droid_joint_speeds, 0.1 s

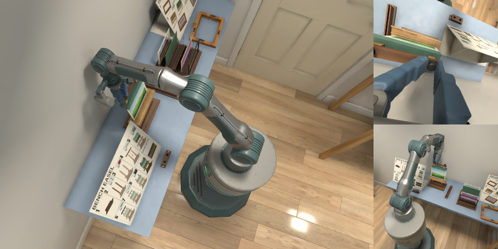R joints 26 38 66 6 89 -4, 582 -236 297, -16 20 -97, 40 91 12, 18. Torso joints 130. Base. Camera 427 320 1525, -10 -33 -94, -99 5 9

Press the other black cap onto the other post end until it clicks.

[0.00, 0.00, 0.00, 0.00, 0.00, 0.00, 0.64, 0.000, 0.000, 0.000, 0.00]
